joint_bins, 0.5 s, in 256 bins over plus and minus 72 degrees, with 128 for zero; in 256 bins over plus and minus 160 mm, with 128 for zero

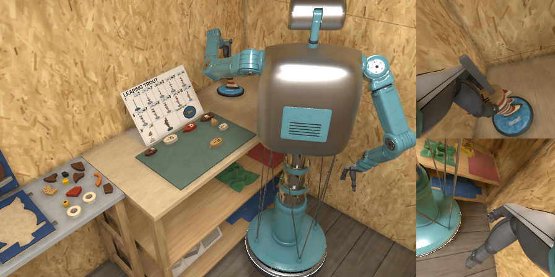R joints -31 28 -17 80 43 -19 -23, 100 -281 638, -28 3 -96, 91 34 -25, 96, tips 15 -12 123, 21 106 124, 4 106 125. L joints 50 43 -15 66 57 -73 -1, 592 434 1072, 0 -22 -97, -100 -1 0, 47, tips 16 -15 124, 21 -76 125, 4 -78 126. Torso joints 420. Base. Camera -1300 96 1950, 77 20 -61, 21 -98 -5

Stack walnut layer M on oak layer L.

128 128 128 128 128 128 128 255 128 128 128 128 128 128 128 128 128 136 132 129 120 131 123 121 155 128 131 128 128 122 128 128 124 128 128 128 128 128
